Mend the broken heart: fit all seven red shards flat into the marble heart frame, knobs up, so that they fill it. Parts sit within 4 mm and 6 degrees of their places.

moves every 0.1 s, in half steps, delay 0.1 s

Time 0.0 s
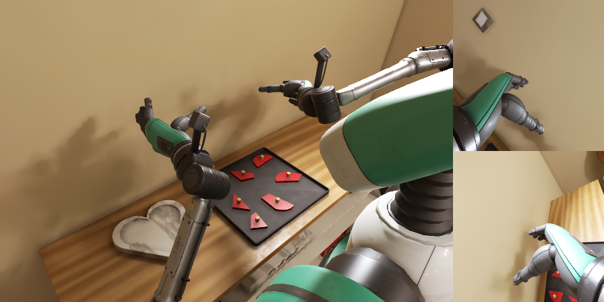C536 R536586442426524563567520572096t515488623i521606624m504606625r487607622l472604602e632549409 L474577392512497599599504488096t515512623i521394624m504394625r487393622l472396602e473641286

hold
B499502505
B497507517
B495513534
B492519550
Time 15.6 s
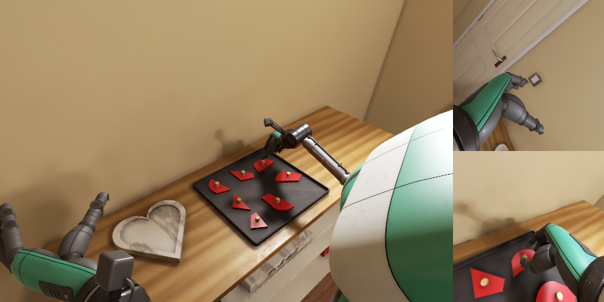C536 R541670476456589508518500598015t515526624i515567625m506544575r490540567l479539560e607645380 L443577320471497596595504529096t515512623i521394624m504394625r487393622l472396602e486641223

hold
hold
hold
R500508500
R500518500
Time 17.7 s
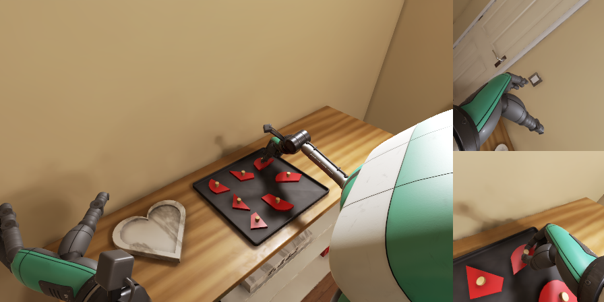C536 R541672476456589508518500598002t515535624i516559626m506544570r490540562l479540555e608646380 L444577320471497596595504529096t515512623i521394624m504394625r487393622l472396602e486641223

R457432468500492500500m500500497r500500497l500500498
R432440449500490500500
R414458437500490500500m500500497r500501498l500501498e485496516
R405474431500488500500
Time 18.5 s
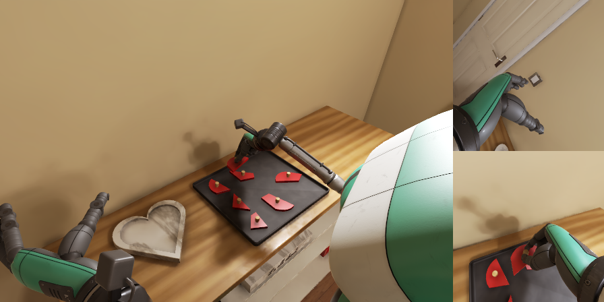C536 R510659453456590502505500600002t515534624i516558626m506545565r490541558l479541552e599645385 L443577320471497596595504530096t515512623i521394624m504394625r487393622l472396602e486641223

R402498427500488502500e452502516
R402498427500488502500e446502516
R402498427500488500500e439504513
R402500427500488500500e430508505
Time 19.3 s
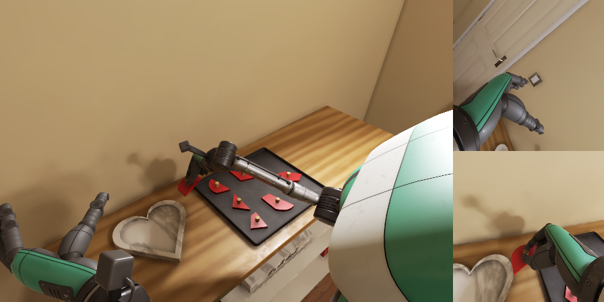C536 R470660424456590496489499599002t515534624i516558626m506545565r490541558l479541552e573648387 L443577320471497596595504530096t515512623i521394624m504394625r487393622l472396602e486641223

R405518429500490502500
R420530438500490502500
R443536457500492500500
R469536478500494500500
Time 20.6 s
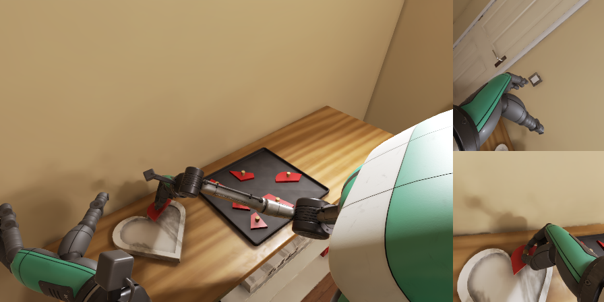C536 R453671411456589493483499599002t515534624i516558626m506545565r490541558l479541552e561651380 L443577320471497596595504529096t515512623i521394624m504394625r487393622l472396602e486641223

R503518496502502500500
R500518500
R500514502
R500510502
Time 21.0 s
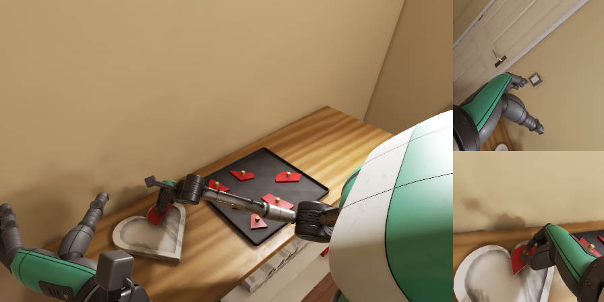C536 R453674410455589494484498599002t515534624i516558626m506545565r490541558l479541552e562651379 L443577320471497596595504529096t515512623i521394624m504394625r487393622l472396602e486641223

R502506502
R500504502
hold
R500500500
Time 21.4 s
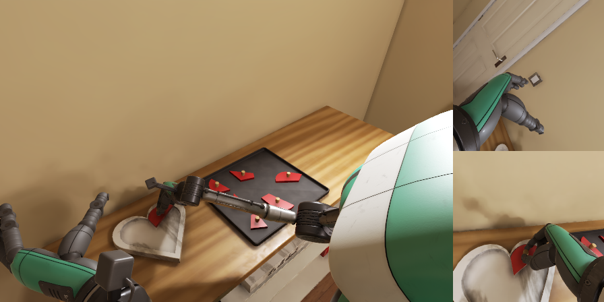C536 R453676411455589494484498599002t515534624i516558626m506545565r490541558l479541552e562652379 L443577320471497596595504529096t515512623i521394624m504394625r487393622l472396602e486641223

hold
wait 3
R500500500t501506499i501494498r500501500
Rt500502499i500498499
Rt500499500i500501500r500499500
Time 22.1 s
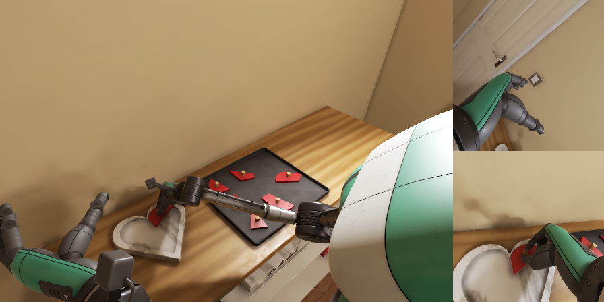C536 R453676411455589494484498599003t515534625i516558626m506545565r490542558l479541552e562652379 L443577320471497596595504529096t515512623i521394624m504394625r487393622l472396602e486641223

R500498500t500499500i500501500r500499500
R500496500t500498500i500502500
R500494500t500498500i499503500
Rt500495500i499506500m500500501r500500501l500500501
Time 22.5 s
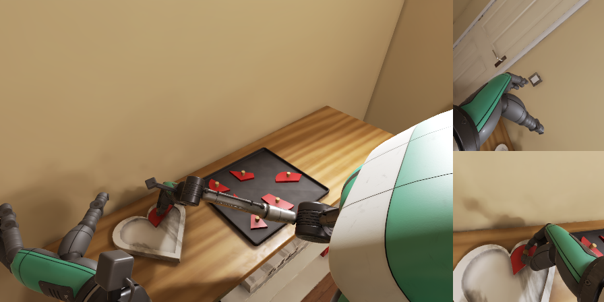C536 R453675411455589494484498599006t515532625i516561626m506545565r491541558l479541552e562652379 L443577320471497596595504529096t515512623i521394624m504394625r487393622l472396602e486641223

Rt500494500i499507500m500498504r500500502l500500503
Rm500499503r499501504l500499503
Rm500498505r499500504l500499503
Rm500498504r500500504
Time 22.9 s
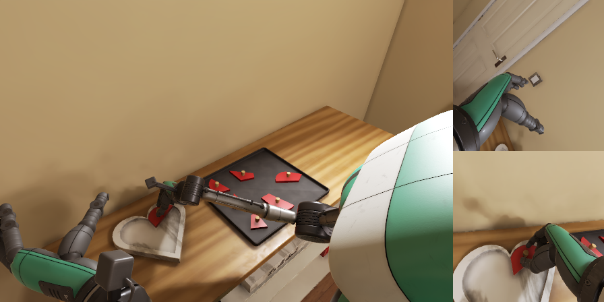C536 R453675411455589494484498599014t515526625i515567626m507544568r490541561l478540555e562652379 L443577320471497596595504529096t515512623i521394624m504394625r487393622l472396602e486641223

R500492500m500499504r500500502l500500502
R500478500r500500502
R510458502500504500500m500501502r500500502l500500502e498492512
R524444502500510500500e503492515
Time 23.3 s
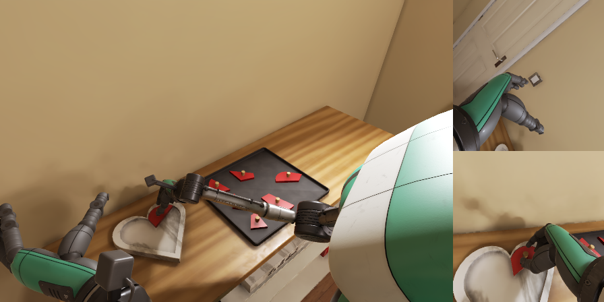C536 R454671411455589495485498599014t514526625i515568626m507542572r490541564l478540558e562651380 L443577320471497596595504529096t515512623i521394624m504394625r487393622l472396602e486641223

R548444507500516498500
R577456512498522498500m499501501r500499501
R599472516498526498500l501499501
R609484518498528498500m500501501
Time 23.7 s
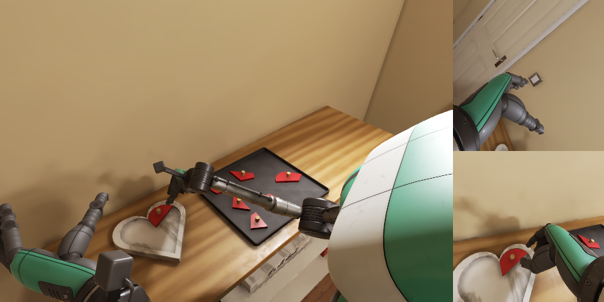C536 R467662413456590501499499600015t515526625i515568626m506543573r490540566l478540559e568651382 L443577320471497596596504529096t515512623i521394624m504394625r487393622l472396602e486641223

R610492519500528498500
R610498519498528498500e576502498
R610500520499528496500
R610500520499528496500
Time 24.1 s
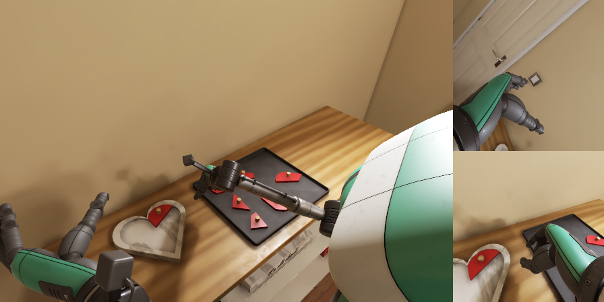C536 R489661417457590508518499598015t515526625i515568626m507544574r490540566l479539559e583652381 L443577320471497596596504529096t515512623i521394624m504394625r487393622l472396602e486641223

R610500519499528496500
R610502519498528498500
R610502519498528498500e572496473
R610504519498528498500e571494470
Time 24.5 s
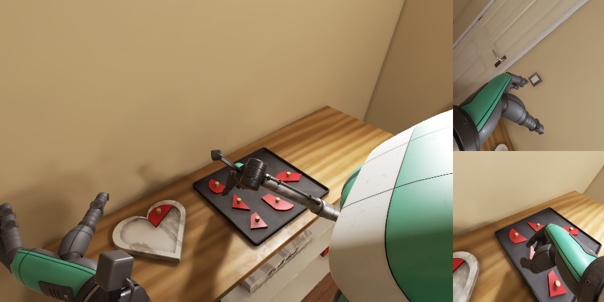C536 R511661421461591515536500593015t515526625i515568626m507544574r490540566l479539559e598652376 L443577320471497596596504529096t515512623i521394624m504394625r487393622l472396602e486641223

R610504519498528498500
R610508519499528496500
R608512520499528496500
R606520520498528498500e559490444
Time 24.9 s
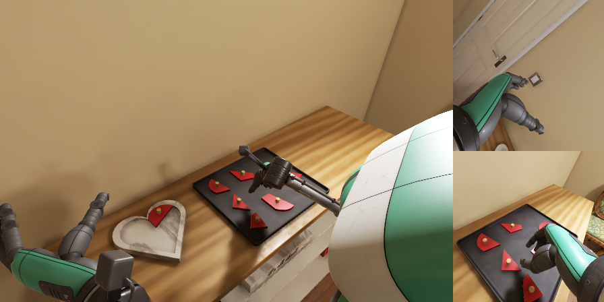C536 R532662424465591521552500585015t515526625i515568626m507544574r490540566l479539559e610652367 L443577320471497596596504529096t515512623i521394624m504394625r487393622l472396602e486641223

R594528518500526498500e551490446
R569536511500522498500e537492456
R540538505500516498500
R516528503
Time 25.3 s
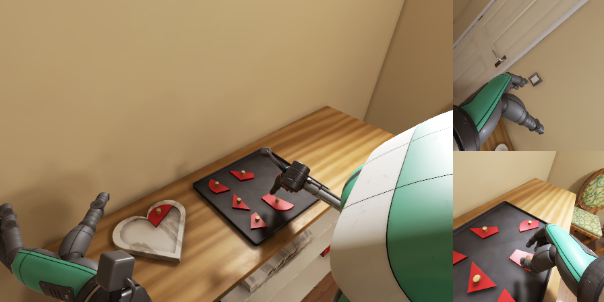C536 R547668427469592526564500577015t515526625i515568626m507544574r490540566l479539559e618650358 L444577320471497596595504529096t515512623i521394624m504394625r487393622l472396602e486641223

R504516501
R500508500
hold
hold
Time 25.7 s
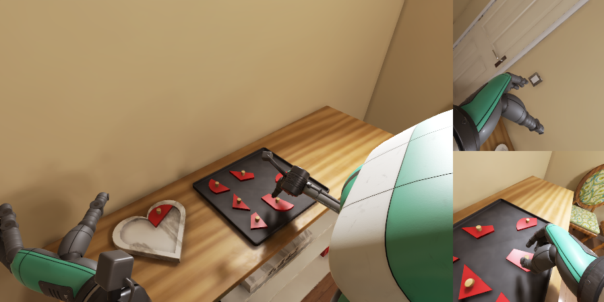C536 R547671427470592526565500576015t515526625i515568626m507544574r490540566l479539559e618650357 L443577320471497596595504529096t515512623i521394624m504394625r487393622l472396602e486641223

R500500500
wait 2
R503502496
R505506495
R505512493
R503516493
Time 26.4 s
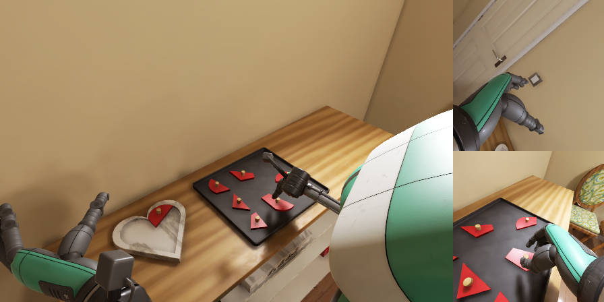C536 R548672426470592526565500576015t515526625i515568626m507544574r490540566l479539559e619650356 L443577320471497596595504529096t515512623i521394624m504394625r487393622l472396602e486641223

R503520494
R502520498t500504500i500495500
R502518500t501506500i501493500
R500512500i501493500
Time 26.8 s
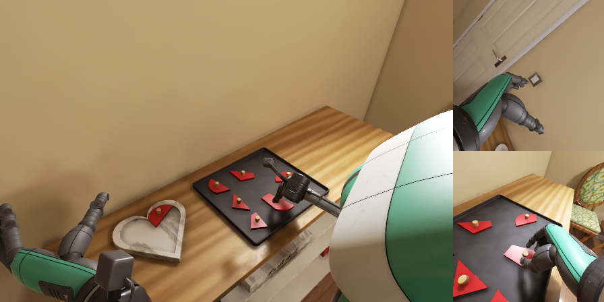C536 R549676426470592526565500576010t515529625i515564626m507544574r490540566l479539559e620650353 L443577320471497596595504529096t515512623i521394624m504394625r487393622l472396602e486641223

R500508500t500505500i501493500
R500504500t500505500i501493500
Rt500505500i501493500
Rt500502499i500496499
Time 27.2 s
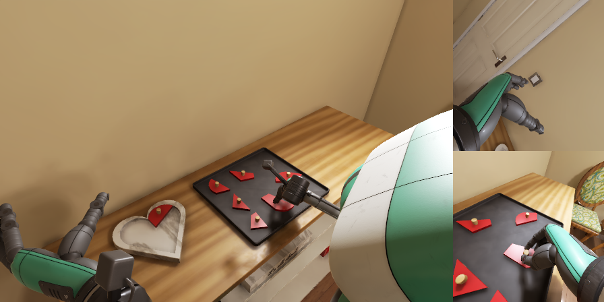C536 R549677426470592526565500576003t515533625i516558627m507544574r490540566l479539559e620650353 L443577320471497596595504529096t515512623i521394624m504394625r487393622l472396602e486641223

Rt500506498i501492497m500500498r500500498l500500499
Rt500508497i501491496m500500497r500500497l500500497
Rt501510497i502491497m500500497l501500497
R500496500m500500497r500500497
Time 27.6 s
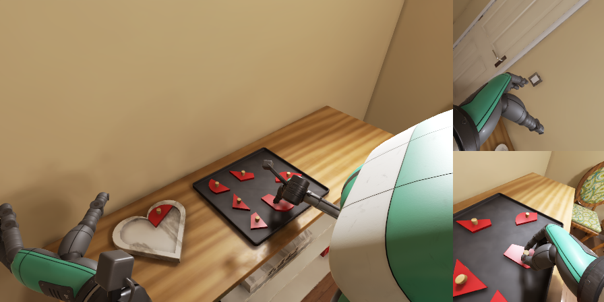C536 R549677426470592526565500576002t515533624i516557626m507544572r490540564l479539558e620650353 L443577320471497596595504529096t515512623i521394624m504394625r487393622l472396602e486641223

R500488500t501509498m500500497r500500497l501501498
R500474500500498500500t501508498i501490497m500500497l500500498e502496513
R498460500500492500500m500500497r500500497l500500498e505492517
R489450496500484500500m500500497l500500498e506490521
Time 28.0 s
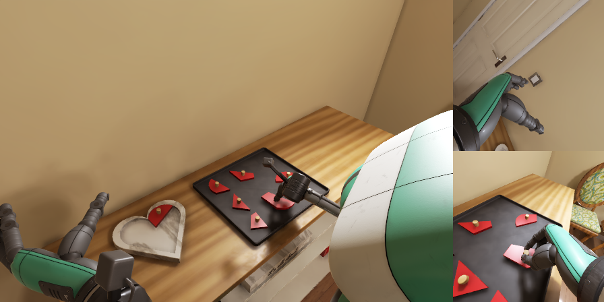C536 R548674426470592526564500576002t515534624i516557626m507544568r490540561l479539555e620650354 L443577320471497596595504529096t515512623i521394624m504394625r487393622l472396602e486641223

R471446493500472500500
R451452489500464500500m500501497r500501498l500501499
R437462486500460500500
R432474485500460500500
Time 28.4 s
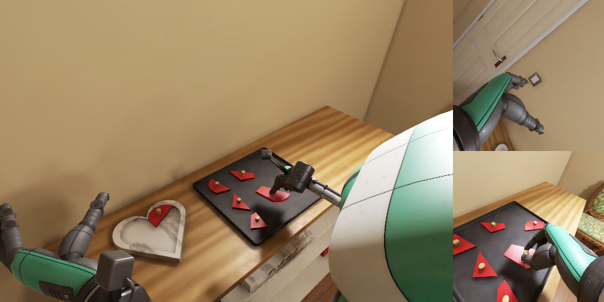C536 R542664424465592519548500588002t515534624i516557626m507545565r490540559l479540553e621648359 L444577320471497596595504529096t515512623i521394624m504394625r487393622l472396602e486641223

R430482483500460500500r499502499l500501499e486492540
R430488483500460502500e486490540
R428492483500460502500e480490541
R428494483500460502500e479492539
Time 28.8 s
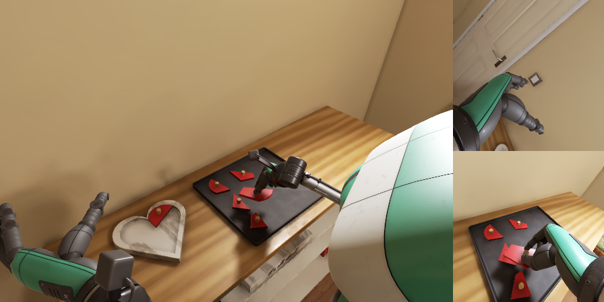C536 R525661420461592508519500598003t515534624i516557626m507545564r490542557l478541552e617647369 L444577320471497596595504529096t515512623i521394624m504394625r487393622l472396602e486641223

R426496484500462500500
R428498484500462500500
R426498482500460502500
R426498482500460502500
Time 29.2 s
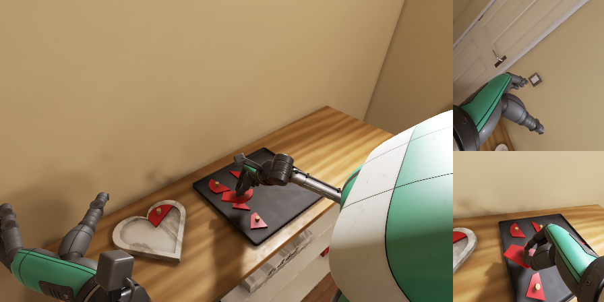C536 R511661416461592497492500600003t515534624i516557626m507545564r490542557l478541552e611645377 L443577320471497596595504530096t515512623i521394624m504394625r487393622l472396602e486641223

R426498482500460502500
R428498484500460500500e465484544
R426498484500460502500e463482546
R426498484500460502500
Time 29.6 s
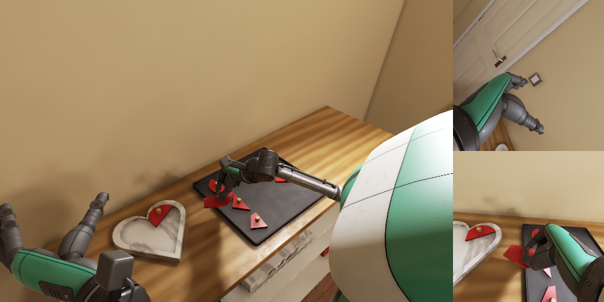C536 R496661412463592486465500594003t515534624i516557626m507545564r490542557l478541552e604642386 L443577320471497596595504530096t515512623i521394624m504394625r487393622l472396602e486641223

R426500482500460502500
R426500482500460500500
R424502482500462502500
R424504482500462502500
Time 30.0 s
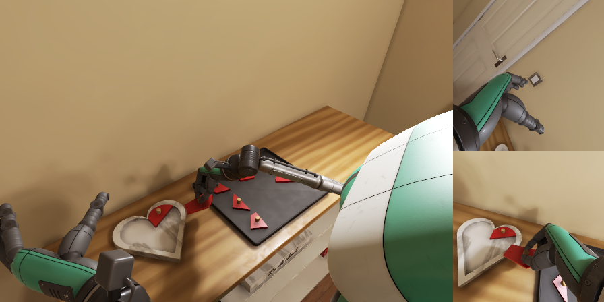C536 R483661409468592478444500583003t515534624i516557626m507545564r490542557l478541552e597640392 L443577320471497596595504530096t515512623i521394624m504394625r487393622l472396602e486641223

R424506482500460502500
R426510482500460502500
R426516482500460502500
R440526485500466502500
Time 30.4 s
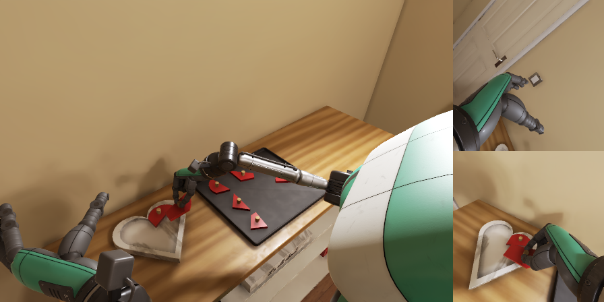C536 R467663405476592469421500562003t515534624i516557626m507545564r490542557l478541552e581639397 L443577320471497596595504530096t515512623i521394624m504394625r487393622l472396602e486641223

R461536491500476500500
R483538495500486500500
R496528497
R500514498
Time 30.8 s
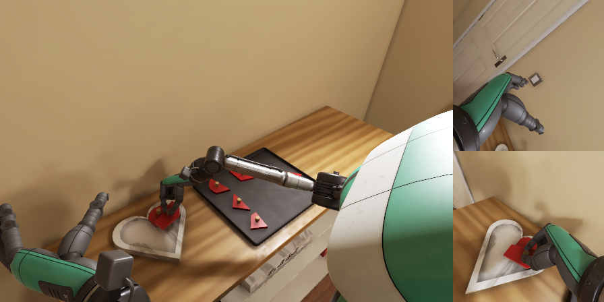C536 R462670404480592466414501552003t515534624i516557626m507545564r490542557l478541552e575640396 L443577320471497596595504529096t515512623i521394624m504394625r487393622l472396602e486641223

R500508500
hold
hold
hold
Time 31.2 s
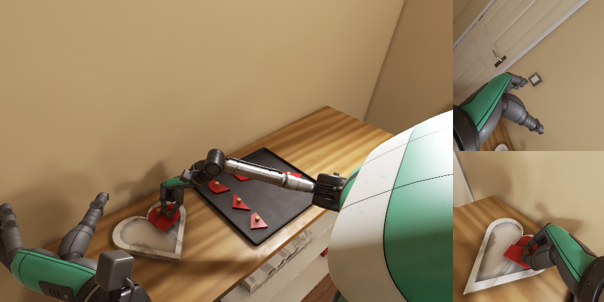C536 R462671404480592466415500552003t515534624i516557626m507545564r490542557l478541552e575640395 L443577320471497596595504529096t515512623i521394624m504394625r487393622l472396602e486641223

R500502498500506500500
R498504500500510502500
R498510500
R498514500500504500500
R500514502
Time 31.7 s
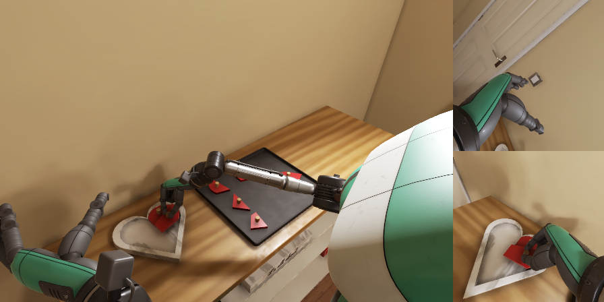C536 R461672404477591467417500556003t515534624i516557626m507545564r490542557l478541552e576642394 L443577320471497596595504529096t515512623i521394624m504394625r487393622l472396602e486641223

R501512504
R503508507t502508498i501491497
R503508507
R501504506
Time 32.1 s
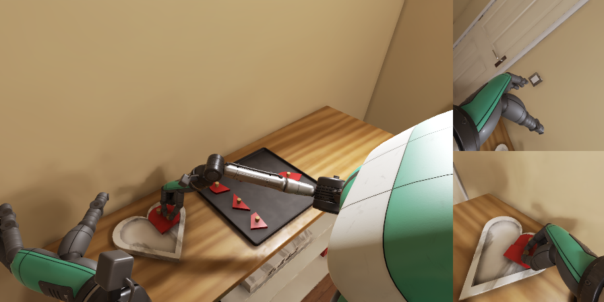C536 R461675405478592467417500556003t515534624i516557626m507545564r490542557l478541552e576642394 L443577320471497596595504529096t515512623i521394624m504394625r487393622l472396602e486641223

hold
R500500500
R500500500
hold
hold
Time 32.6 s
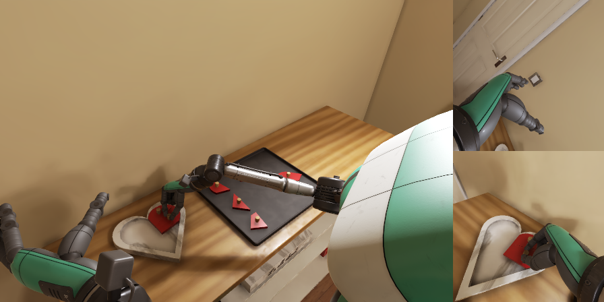C536 R461676405477592467417500556003t515533625i516557626m507545564r490542557l478541552e576642394 L443577320471497596595504529096t515512623i521394624m504394625r487393622l472396602e486641223

hold
R500498500502496500500
R500498498502494500500
hold
R500500500500498500500
